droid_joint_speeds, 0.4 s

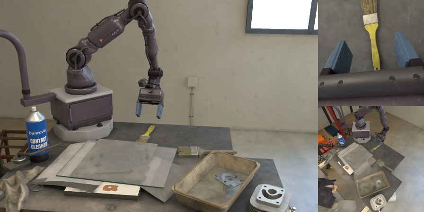R joints -43 47 27 126 -67 61 -2, 189 197 85, 39 -49 -78, -79 -61 -1, 76. Camera 1300 -621 616, -74 58 -34, 62 79 0

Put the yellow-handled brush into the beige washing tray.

[-0.04, 0.24, -0.14, -0.06, -0.19, -0.12, 0.15, 0.60]
